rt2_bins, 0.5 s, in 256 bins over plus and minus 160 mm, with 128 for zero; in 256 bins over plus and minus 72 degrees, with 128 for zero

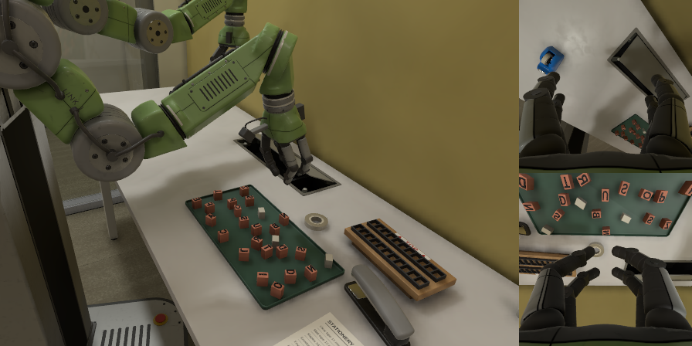R 452 -76 147, 22 9 -97, -37 93 0, 23, tips 18 -22 146, 18 17 146, -18 17 146, -18 -17 146. L 409 422 221, 0 0 -100, 86 -50 0, 126, tips 18 74 147, 18 -74 147, -18 -74 147, -18 74 147. Base. Camera 233 -716 504, 21 85 -48, 98 -21 6

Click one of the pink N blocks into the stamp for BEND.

0 133 131 118 131 121 129 202 128 127 129 128 133 129 128 133 129 128 123 129 128 128 128 128 128 128 0 128 128 128 128 128 128 128 128 128 128 128 128 128 128 128
